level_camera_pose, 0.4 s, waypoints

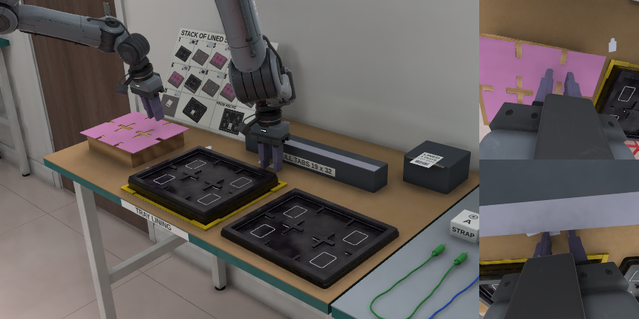R 38 720 1488, 1 100 0, 78 -1 -62, 32. L -286 629 1683, 15 98 15, 71 0 -71, 24. Base. Camera 732, -3 42 90, 100 7 0
R509680622501600500578499438032 L429657671515598515571500429024 B500500500

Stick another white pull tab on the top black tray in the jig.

R510680621502600499578498438032
